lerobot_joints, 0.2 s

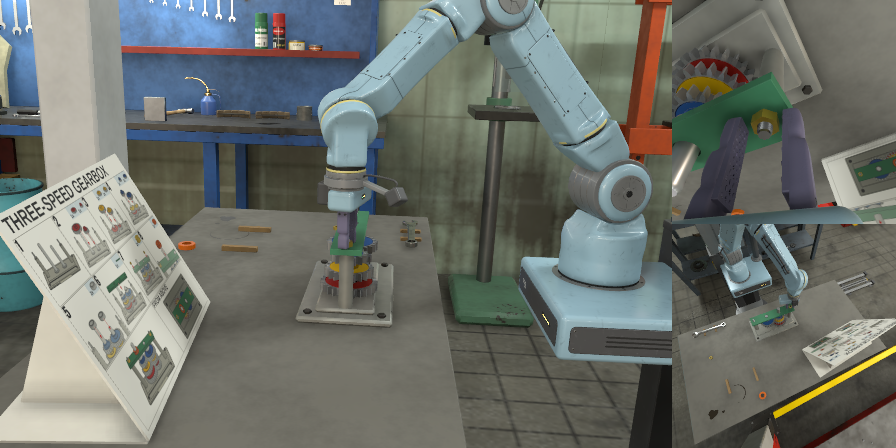R joints -14 34 13 99 -24 56 31, 539 199 141, 0 0 -100, 27 96 0, 27. Torso joints 513. Base. Camera 494 1226 448, 6 -96 -26, -100 -6 2
{"j1.pos": -13.5, "j2.pos": 33.7, "j3.pos": 12.8, "j4.pos": 99.3, "j5.pos": -24.2, "j6.pos": 56.3, "j7.pos": 31.4, "grip.pos": 38, "t1.pos": 512.9, "forward.pos": 0.0, "left.pos": 0.0, "turn_left.pos": 0.0}

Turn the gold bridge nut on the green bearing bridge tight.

{"j1.pos": -8.9, "j2.pos": 33.8, "j3.pos": 19.8, "j4.pos": 100.6, "j5.pos": -29.5, "j6.pos": 56.5, "j7.pos": 6.9, "grip.pos": 38, "t1.pos": 513.0, "forward.pos": 0.0, "left.pos": 0.1, "turn_left.pos": 0.0}
